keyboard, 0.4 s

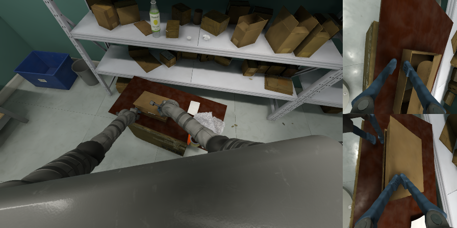R -83 846 498, -32 82 47, 18 -44 88, 0. L -259 923 494, 3 85 53, 31 -51 80, 21. Camera 1408, 0 88 47, 100 0 0

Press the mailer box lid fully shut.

R> a7 f34 s7 L> d1 w2
